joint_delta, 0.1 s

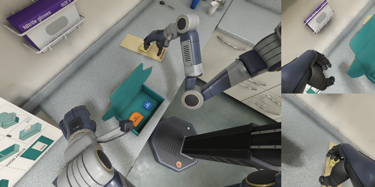R joints -39 45 61 112 -29 -94 -28, 494 -255 167, -1 0 -100, 98 -19 -1, 60, tips 15 9 125, 21 84 126, 4 84 125, -12 85 122, -27 88 109. L joints 46 57 -44 97 57 -84 -6, 560 212 254, 15 -9 -98, -85 49 -17, 27, tips 15 -26 124, 21 -68 125, 4 -68 125, -13 -69 122, -27 -71 109. Torso joints 670. Base. Camera 387 232 694, 11 -39 -91, -91 -40 6

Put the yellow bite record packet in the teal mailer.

R580515511428538544449503t500498500i500502500m500502500r500502500l500501500 L499502501500501499501501t500500500i500500500m500500500r500500500l500500500 T499 B500500500
